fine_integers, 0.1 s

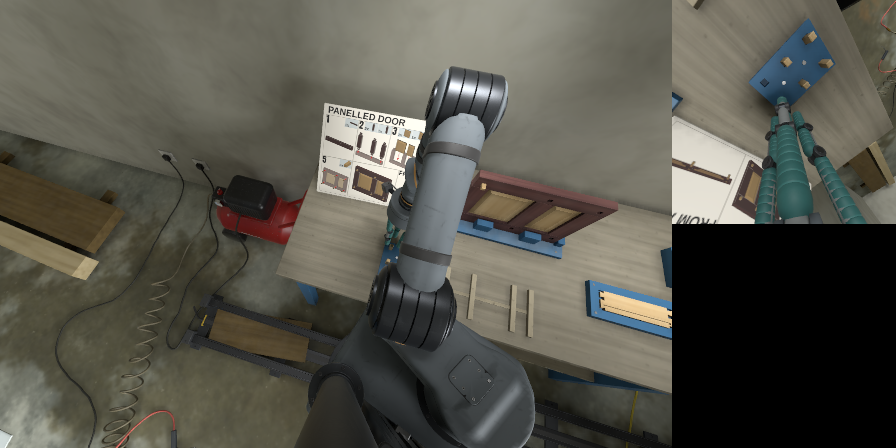R 348 236 892, -14 -4 -99, -94 -31 14, 27. Base. Camera -12 202 1720, 33 23 -91, 57 -82 0
34819,23630,89247,24524,-17687,-1279,2719,0,0,0

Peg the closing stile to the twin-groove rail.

34876,23548,87847,24507,-17849,-1253,2715,3,-3,-1
